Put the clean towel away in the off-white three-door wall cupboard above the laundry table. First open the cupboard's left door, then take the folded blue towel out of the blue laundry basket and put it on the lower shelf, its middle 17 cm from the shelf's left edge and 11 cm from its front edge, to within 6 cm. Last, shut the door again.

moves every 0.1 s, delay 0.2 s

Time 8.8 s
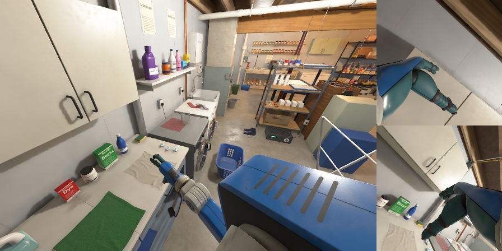C532 R466617345444562555457421544096t515488623i521606624m504606625e563633261 L353462239483500598596522517096t515512623i521394624m504394625e373551202 E458532

B531453533
B527459530
B524464526
B521468523
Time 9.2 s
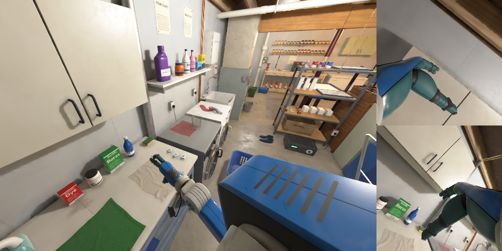C532 R466617345444562555457421544096t515488623i521606624m504606625e563633256 L353462239483500598596522517096t515512623i521394624m504394625e372551201 E458532

B517474519
B512481514
B508487509
B504493505
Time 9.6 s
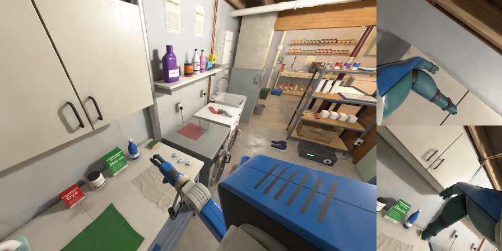C532 R466617345444562555457421544096t515488623i521606624m504606625e562633255 L353462239483500598596522517096t515512623i521394624m504394625e372551200 E458532

B501493505
B500484514
B499468527
B499454539
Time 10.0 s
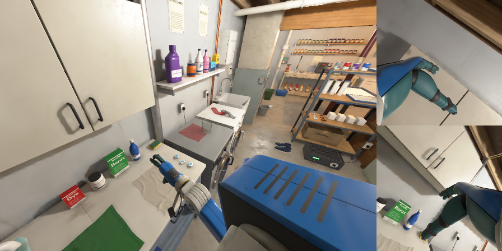C531 R467617345444562555456421544096t515488623i521606624m504606625e564633258 L353463238483500598596522517096t515512623i521394624m504394625e374551201 E458532

B500446546
B500443549
B500445547
B500454540
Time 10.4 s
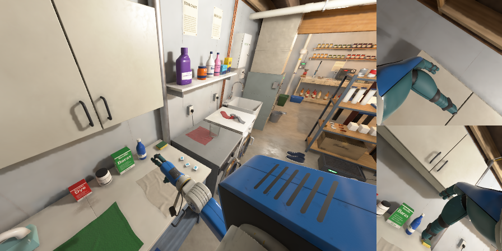C531 R469616348445562556456421543096t515488623i521606624m504606625e569633261 L354464240483499599596522517096t515512623i521394624m504394625e377550206 E458531

B500468529
B500484516
hold
hold
